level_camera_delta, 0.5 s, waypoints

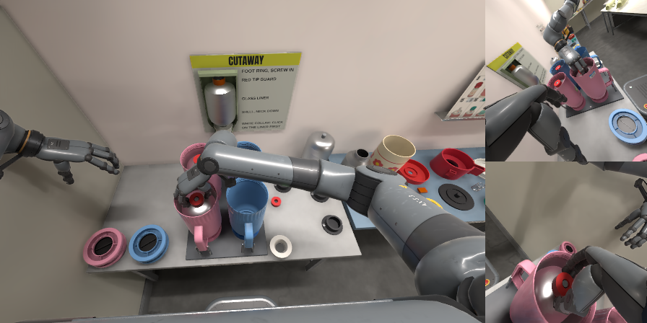R -147 594 307, 0 100 0, -95 0 -32, 47, tips 16 15 124, 26 78 125, 6 78 125, -14 43 56. L -429 491 332, 0 100 1, -93 0 -37, 96, tips 17 13 122, 29 -106 123, 6 -107 125, -18 -107 121. Base. Camera 869, 0 79 61, 100 0 0

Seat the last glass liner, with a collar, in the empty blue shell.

R500486500500500501506t500497500i500503500m500503500r500498509 L500499499t500500500i500500500m500500500r500500500 B500500500
